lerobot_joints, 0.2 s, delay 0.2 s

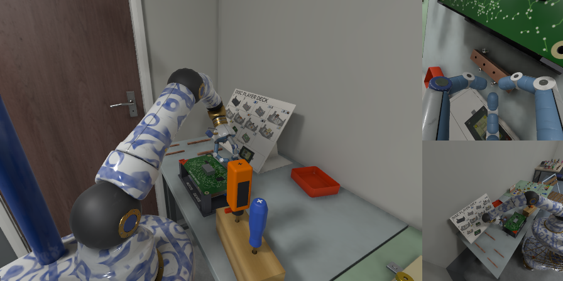R joints -27 53 12 65 -34 95 -31, 525 169 45, -12 -62 -78, 21 75 -63, 20, tips 0 -18 132, 16 9 133, -15 9 133. Torso joints 466. Base. Camera 38 -328 437, 56 73 -40, 79 -61 0
{"j1.pos": -27.2, "j2.pos": 52.6, "j3.pos": 11.5, "j4.pos": 64.9, "j5.pos": -34.2, "j6.pos": 95.0, "j7.pos": -31.5, "grip.pos": 14, "thumb_x.pos": 0.0, "thumb_y.pos": -18.2, "thumb_z.pos": 132.3, "index_x.pos": 15.7, "index_y.pos": 9.4, "index_z.pos": 132.7, "middle_x.pos": -15.5, "middle_y.pos": 9.4, "middle_z.pos": 132.9, "t1.pos": 466.2, "forward.pos": 0.0, "left.pos": 0.0, "turn_left.pos": 0.0}

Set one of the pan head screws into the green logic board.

{"j1.pos": -17.3, "j2.pos": 40.9, "j3.pos": 16.1, "j4.pos": 79.9, "j5.pos": -25.0, "j6.pos": 75.3, "j7.pos": -28.7, "grip.pos": 13, "thumb_x.pos": 0.0, "thumb_y.pos": -17.1, "thumb_z.pos": 133.1, "index_x.pos": 14.4, "index_y.pos": 8.6, "index_z.pos": 133.1, "middle_x.pos": -15.1, "middle_y.pos": 8.5, "middle_z.pos": 133.1, "t1.pos": 466.2, "forward.pos": 0.0, "left.pos": 0.0, "turn_left.pos": 0.0}
